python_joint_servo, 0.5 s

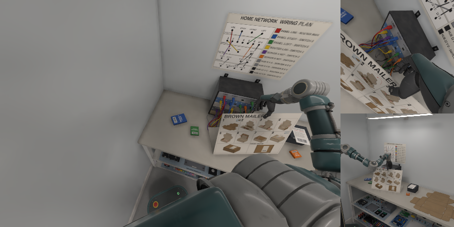R joints -34 53 56 92 65 -82 -18, 283 -620 272, -23 2 -97, 95 -20 -23, 45, tips 15 16 125, 21 76 125, 4 77 125, -13 77 122, -28 79 109. Torso joints 883. Base. Camera 117 -34 794, 54 -21 -82, -37 -93 0
arm.servo_j([-0.593, 0.923, 0.976, 1.606, 1.135, -1.428, -0.311])
arm.gripper.move(0.045)
arm.move_thumb(0.015, 0.016, 0.125)
arm.move_index(0.021, 0.076, 0.125)
arm.move_middle(0.004, 0.077, 0.125)
arm.move_ring(-0.013, 0.077, 0.122)
arm.move_little(-0.028, 0.079, 0.109)
torso.move(0.883)
base.move(0.000, 0.000, 0.000)

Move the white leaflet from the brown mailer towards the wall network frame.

arm.servo_j([-0.635, 0.922, 1.166, 1.732, 1.171, -1.614, -0.272])
arm.gripper.move(0.072)
arm.move_thumb(0.015, 0.004, 0.125)
arm.move_index(0.021, 0.090, 0.125)
arm.move_middle(0.004, 0.090, 0.125)
arm.move_ring(-0.013, 0.090, 0.122)
arm.move_little(-0.028, 0.092, 0.108)
